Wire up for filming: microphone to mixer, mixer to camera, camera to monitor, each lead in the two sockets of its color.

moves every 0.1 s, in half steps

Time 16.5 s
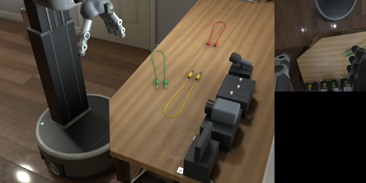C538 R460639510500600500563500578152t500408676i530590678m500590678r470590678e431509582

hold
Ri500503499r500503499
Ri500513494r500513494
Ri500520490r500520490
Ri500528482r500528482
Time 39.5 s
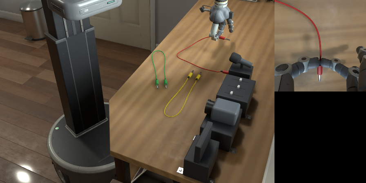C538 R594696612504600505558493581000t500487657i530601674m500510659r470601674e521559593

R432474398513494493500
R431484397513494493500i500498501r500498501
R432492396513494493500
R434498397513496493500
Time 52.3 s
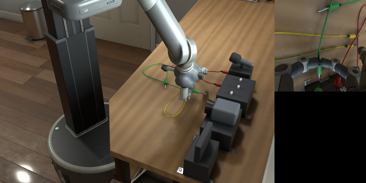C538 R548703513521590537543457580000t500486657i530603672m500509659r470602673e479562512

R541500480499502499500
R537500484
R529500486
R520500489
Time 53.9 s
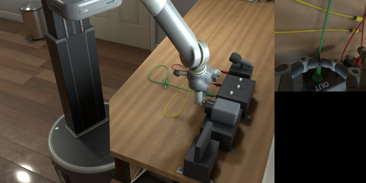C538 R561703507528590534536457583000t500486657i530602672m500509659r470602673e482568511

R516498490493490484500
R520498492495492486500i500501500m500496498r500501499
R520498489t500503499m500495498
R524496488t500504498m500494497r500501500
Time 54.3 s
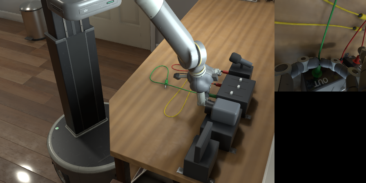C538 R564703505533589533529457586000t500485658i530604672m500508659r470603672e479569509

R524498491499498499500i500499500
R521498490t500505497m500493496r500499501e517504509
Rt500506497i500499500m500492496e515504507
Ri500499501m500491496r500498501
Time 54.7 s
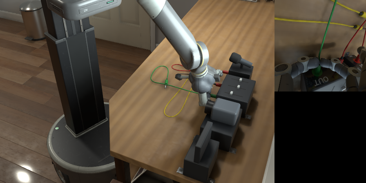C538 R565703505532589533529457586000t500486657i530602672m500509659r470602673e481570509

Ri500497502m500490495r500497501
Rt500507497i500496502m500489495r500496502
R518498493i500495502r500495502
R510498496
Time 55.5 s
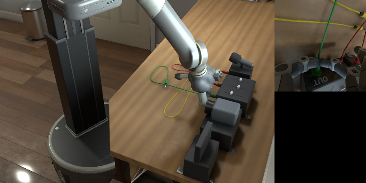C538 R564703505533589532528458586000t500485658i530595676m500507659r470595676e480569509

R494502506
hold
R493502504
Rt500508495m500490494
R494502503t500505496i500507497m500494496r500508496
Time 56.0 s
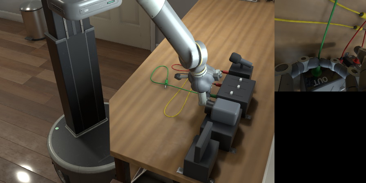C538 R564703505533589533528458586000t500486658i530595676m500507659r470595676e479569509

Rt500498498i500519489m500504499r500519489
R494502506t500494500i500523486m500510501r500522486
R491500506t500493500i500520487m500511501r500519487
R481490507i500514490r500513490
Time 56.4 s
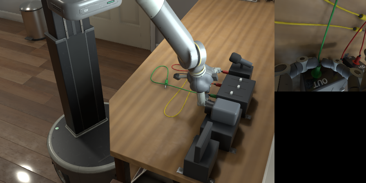C538 R563703506533589533528458586010t500482657i530617663m500515660r470616664e479569509

R467482509499502501500t500497500r500508494
R449474516497508503500t500499500r500505496
R436466523496516504500
R427464537494532508500i500501499
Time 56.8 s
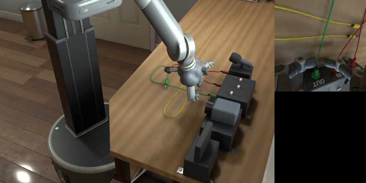C538 R553698509534590528535460585016t500479657i530624658m500519660r470624657e472557510

R421466548491546514500
R431472555491556517500
R444482554491560520500i500502498
R460490547494558523500
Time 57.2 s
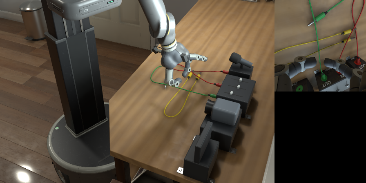C538 R537692520531595509570471565016t500479658i530623659m500519660r470624657e474538524

R472494541498552521500
R478496538498550518500e565472599
R477498539500552520500e563480600
R477500542502556523500e560488600
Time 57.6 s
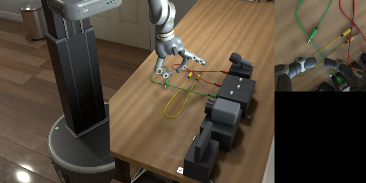C538 R531691528518598498593483532016t500479658i530623659m500519660r470624657e487530545

R481502541504556521500
R480506536505552520500
R481508529507542516500
R485510522505532511500
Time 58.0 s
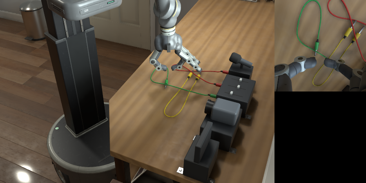C538 R526692536504600498600496493016t500479658i530623659m500519660r470624657e496530561

R491512514504520507500
R497512508501510504500
R497508503501504501500
R499504501
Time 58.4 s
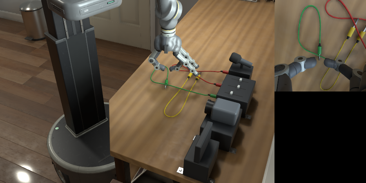C538 R525694538500600500598500482016t500479658i530623659m500519660r470624657e499532563

R500502500500500500500
R500500500
hold
hold
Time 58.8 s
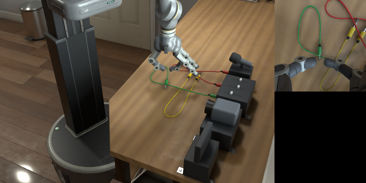C538 R525694539500600500598500482016t500479658i530623659m500519660r470624657e499533563

R501514507
R501528516500498500500
R502542520
R502550520500498500500
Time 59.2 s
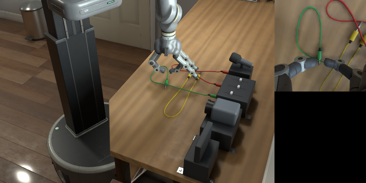C538 R525700541500600500598500482016t500479658i530623659m500519660r470624657e503537562

R500552514
R500548508
R501536504
R500524500t500504500i500502498m500496500
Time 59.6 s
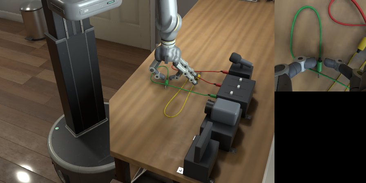C538 R525709544500600500599500483016t500479658i530623658m500519660r470624657e507545559

R499516501t500505500m500495500
R499510501
Rt500504500m500495500
Rm500495500
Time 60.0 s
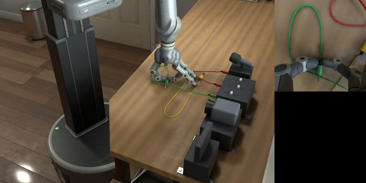C538 R525712544500600500599500483007t500484657i530623659m500514660r470624657e508546557

Rt500503500
Rt500499500m500499500
Rt500503498i500499500m500495497r500496503
Rt500505497i500496503m500490495r500493506
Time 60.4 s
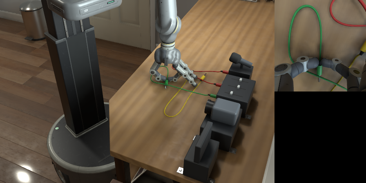C538 R525712544500600500599500483003t500485657i530622660m500511659r470624658e508546558

Rt500507497i500493506m500489494r500492506
R499502499i500492507r500492506
Ri500491507r500492506
Rt500506497i500491507r500492506
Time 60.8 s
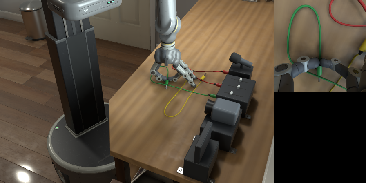C538 R526712543501600500599498483000t500486657i530618663m500509659r470617663e508546556

Rm500490495r500492505
Ri500491506r500492505
R494504503501500504500r500492505
R494504511r500492505
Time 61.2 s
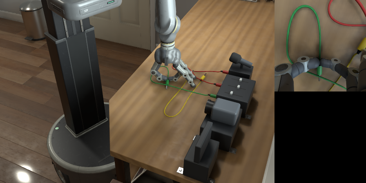C538 R526712543503600499599497483000t500486657i530613667m500509659r470613666e507546555

R495504521r500492505
R499504537r500492505
R503502552r500492505
R507496568r500492505
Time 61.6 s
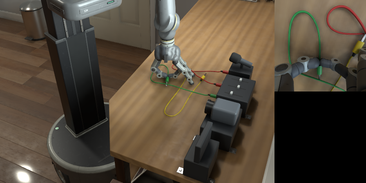C538 R527711550503600500598497482000t500486657i530608670m500509659r470607669e508545559

R509484575r500492505
R506448550500494506500r500492504
R501412513500490503500r500492504
R496420467500476494500e446434499
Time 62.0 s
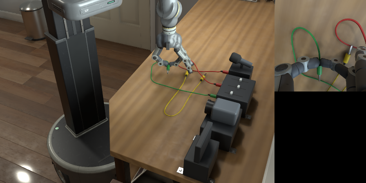C538 R528700560502600499599498486000t500486657i530602674m500509659r470598675e505535573

R491448431500462489500e444458440
R492472416502458487500e446478407
R493486423502460487500e448492400
R491494431502462487500e448500403
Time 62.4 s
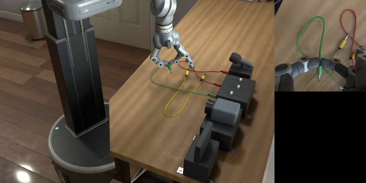C538 R527692544511599502598489516000t500486657i530602674m500509659r470595676e493529556

R493496429504462487500e445506406
R493500426504462487500
R493502423506460486500
R494504419507458487500
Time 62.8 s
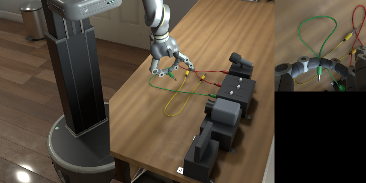C538 R526692529519598510588479543000t500486657i530602674m500509659r470595676e480532535

R496506409509454486500
R499512401512450486500
R503518391513448485500
R508524393514450486500
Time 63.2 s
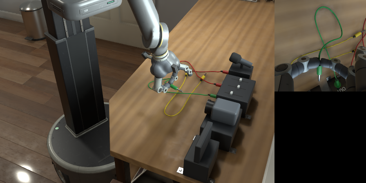C538 R526694507522594525563466570000t500486657i530602674m500509659r470595676e467544515

R516530410513460490500e493590440
R522532431509470494500
R525530457503482497500
R519526473500492497500
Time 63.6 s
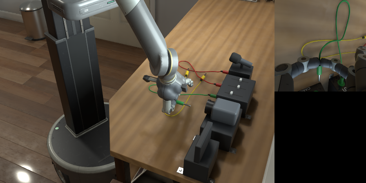C538 R530701492519591538542458580000t500486657i530602674m500509659r470595676e468562506

R514516486
R510508493
hold
hold
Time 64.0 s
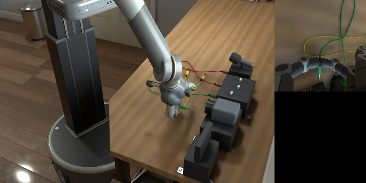C538 R532703489519591538541458581000t500486657i530602674m500509659r470595676e469566505

hold
R517500492497504497500
R534502484497508494500
R541502482497506494500
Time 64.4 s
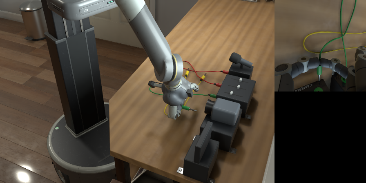C538 R534703488522591536542458580000t500486657i530602674m500509659r470595676e469567505

R543500481499504496500
R537500484
R527500485
R521498488
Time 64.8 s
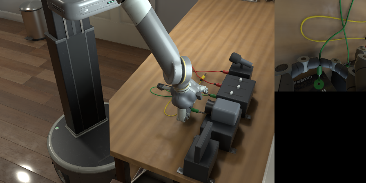C538 R543704484524590535544457579000t500486657i530602674m500509659r470595676e473571505

R517500492
R511500495
R509500494
hold
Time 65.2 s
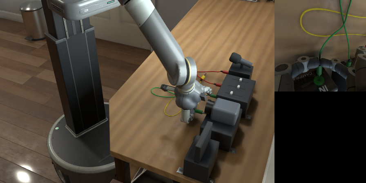C538 R546704482525590535543457579000t500486657i530602674m500509659r470595676e475573505

hold
hold
R503498497497496494500
R507498496494492491500
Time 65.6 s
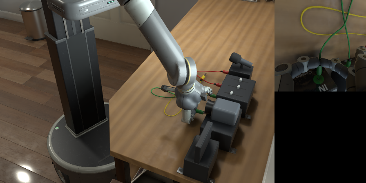C538 R547704482526590534541457581000t500486657i530602674m500509659r470595676e474573505

R509500494495490489500
R513500496495490486500
R517498492496490487500t500506498m500492496
R519498490496492490500t500506497m500490495
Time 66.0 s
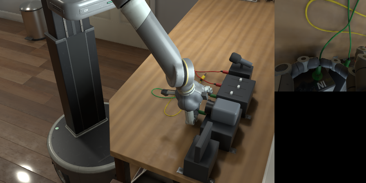C538 R549704480531589533531457585000t500486658i530602674m500509659r470595676e471575503

R520498492496494493500t500507497
R524496491
R524498491t500507496
R523498492500500500500
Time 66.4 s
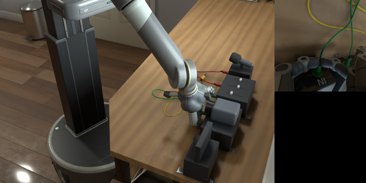C538 R552704479533589533529457586000t500486658i530602674m500510659r470595676e472577503

hold
hold
R510498499
R501498501
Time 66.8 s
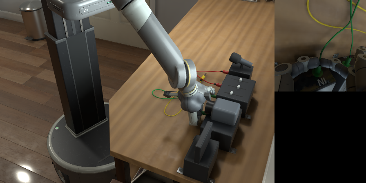C538 R552704479533589533529458586000t500486658i530602674m500509659r470595676e472577503

R496500504
R493500504
R494500506
hold
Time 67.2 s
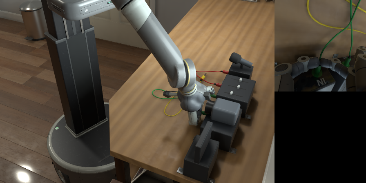C538 R552704480533589533529458586000t500486658i530602674m500509659r470595676e471576503

hold
R496500504
Rt500504497i500509494m500494496r500508496
R493502504t500498499i500516489m500503499r500517491
R490500507t500494500i500523482m500509500r500522487
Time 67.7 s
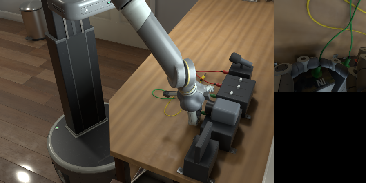C538 R551704480533589533528458586001t500485657i530610669m500510658r470606671e471576503

R479492510t500493500i500519485m500510501r500520487
R467480512499496501500t500494501i500510491r500515489
R456470523497488503500i500506494r500509492
R451464542496478504500t500499500i500505496m500501500r500504496
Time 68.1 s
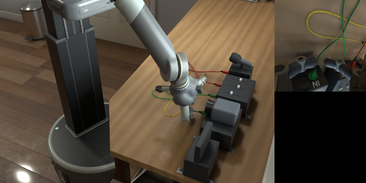C538 R544700483531589533525459588016t500479658i530620661m500519660r470622659e467569503

R458460569491460506500i500503497r500503497e502430528
R470460590487444510500r500503497
R490468602484436510500i500505496r500503497
R504476605483432508500i500505496r500503497
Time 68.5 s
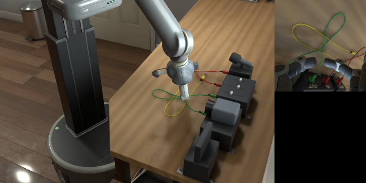C538 R537691504512594532486470594016t500479657i530620661m500519660r470620661e470554511

R514482603481432507500r500503497
R521486602480432505500i500503497r500503497
R525490604479430501500
R527492602480432497500r500503497
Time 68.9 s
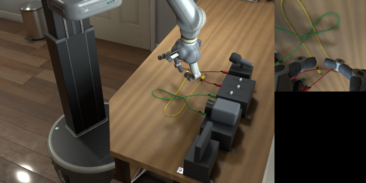C538 R542689526497598518440484578016t500479657i530624657m500519660r470618663e482544525

R526494602482434495500r500506494
R525500601483434494500e550472580
R522506590485442493500r500507494e544480574
R516512574487452493500
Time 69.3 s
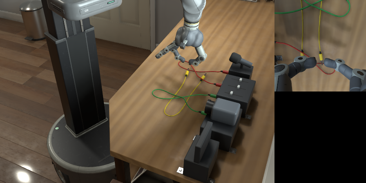C538 R547689547497600504410496543016t500479657i530625657m500519660r470621661e493538541

R510518551492466494500r500503497
R508522534494478494500r500503497
R505520520499488496500
R500514508r500505496
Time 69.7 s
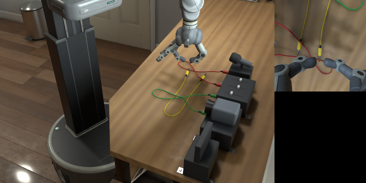C538 R548694553500600500404500529016t500479657i530625657m500519660r470621660e498539548

R499506499500500500500
Rr500503497
R500500500
hold
hold
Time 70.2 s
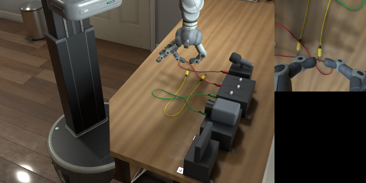C538 R548694553500600500404500529016t500479657i530625657m500519660r470625657e498540548

R497514494
R497528489
R497542486
R496550487
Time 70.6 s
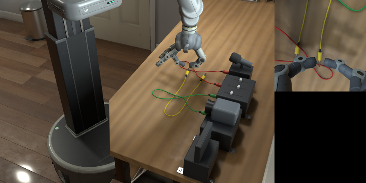C538 R548700551500600500404500529016t500479657i530625657m500519660r470625657e501544546

R497550491
R497546494
R500536497
R499526499t500504500m500496500
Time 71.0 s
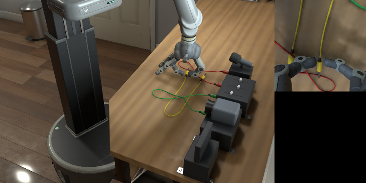C538 R547710550500600500404500529016t500479657i530625657m500519660r470625657e505551545

R499514499t500505500
R500508500500498500500m500495500
Rt500504500m500496500
Rm500496501
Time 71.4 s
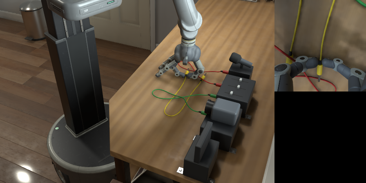C538 R547712550500600500404500529007t500483657i530625657m500514659r470625657e506553545

Rt500503501m500496501
Rt500499500m500500501
Rt500501499i500498502m500497498r500497502
Rt500503497i500493506m500493495r500493506
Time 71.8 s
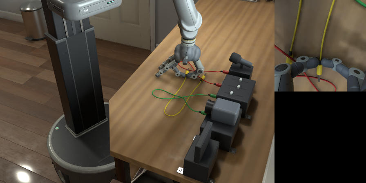C538 R547712550500600500404500529004t500484657i530624657m500512660r470624657e506553545

Rt500505497m500490495r500493506
Ri500492506m500492496r500492506
R500500500t500506498i500492506m500492496r500492506
R501490499i500492506m500492496r500492506
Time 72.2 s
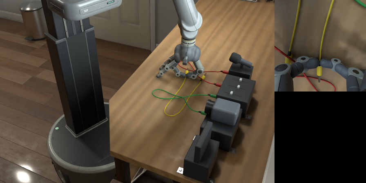C538 R547712550499600500404499528000t500486656i530619662m500509658r470618662e506553545

R501478496499502499500i500492506m500491496r500492506
R497464491499506499500t500506498i500492505r500492505
R492452483501512501500i500492505r500492505
R484442463503524506500i500492505m500490495r500492505
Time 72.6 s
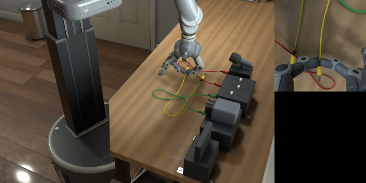C538 R546705548499600500406499533000t500486657i530609669m500509659r470609669e502548544

R476442443506538509500t500507497i500492505r500492505
R466452422508552511500i500492505r500492505e450478457
R461464407510564513500i500493504r500492504e451492450
R455478399513568513500e450506440
